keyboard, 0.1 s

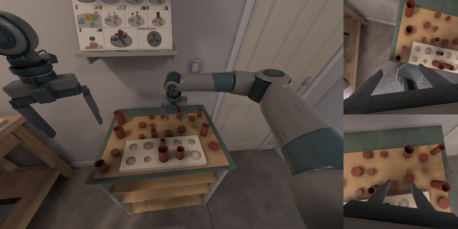R 18 456 517, 4 97 22, 99 0 -16, 71. L -323 280 276, 0 100 0, 90 0 44, 128. Base. Camera 594, 0 64 77, 100 0 0

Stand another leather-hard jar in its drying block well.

R> d6 f5 w21
